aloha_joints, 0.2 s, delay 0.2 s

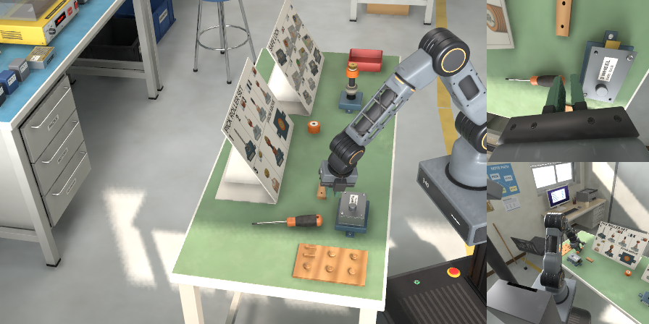R joints -1 24 115 -26 39 124, 485 -43 925, 8 -28 -96, -97 20 -14, 13. Torso joints 501. Base. Camera 1055 1266 2142, -19 -77 -61, -96 28 -5
[-0.021, 0.425, 2.001, -0.454, 0.687, 2.169, 0.14, 0.501, 0.000, 0.000, 0.000]

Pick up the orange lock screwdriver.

[-0.030, 0.423, 2.011, -0.670, 0.673, 1.819, 0.14, 0.500, 0.000, 0.000, 0.000]
